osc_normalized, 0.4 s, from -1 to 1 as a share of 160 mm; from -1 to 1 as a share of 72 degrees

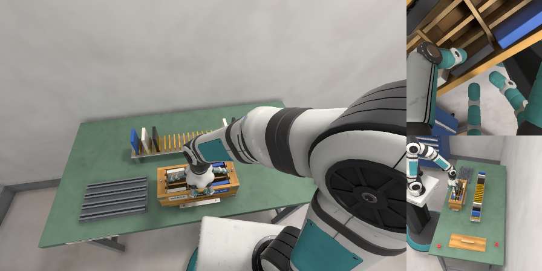R 298 241 145, 0 0 -100, -96 -27 0, 43, tips 0 -29 147, 112 -36 129, 17 24 147, -17 24 147, -113 -37 129. Base. Camera 15 197 826, 61 7 -79, 12 -99 0

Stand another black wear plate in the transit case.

[-0.002, 0.001, -0.100, 0.000, 0.000, 0.000, 0.44, 0.000, 0.000, 0.000, 0.000, 0.000, 0.000, 0.000, 0.000, 0.000, 0.000, 0.000, 0.000, 0.000, 0.000, 0.000, 0.000, 0.000, 0.000]
